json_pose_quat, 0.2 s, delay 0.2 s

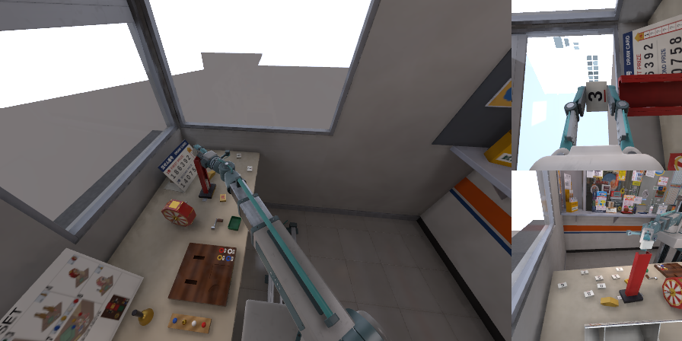R 707 543 1082, 60 80 0, 0 0 -100, 35. Camera 38 179 1597, 73 8 -68, 11 -99 0
{"arm": {"position": [0.707, 0.543, 1.082], "rotation": [0.670, -0.672, 0.222, -0.224], "gripper": 0.035}}

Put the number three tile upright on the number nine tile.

{"arm": {"position": [0.707, 0.542, 1.053], "rotation": [0.669, -0.671, 0.225, -0.227], "gripper": 0.022}}
